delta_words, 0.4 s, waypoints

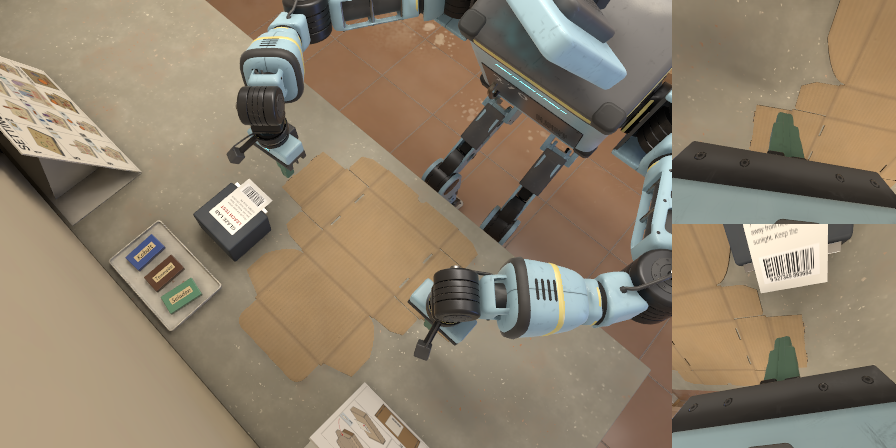R -95 941 523, 15 99 -8, -74 17 65, 0. L 193 949 196, 0 100 0, -71 0 70, 0. Base. Camera 1039, 1 92 39, 100 -1 0

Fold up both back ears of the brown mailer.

R right 1 down 3 near 43 tipaway 5 cw 3 tipleft 8 open 1 L right 0 tipaway 0 B500500500
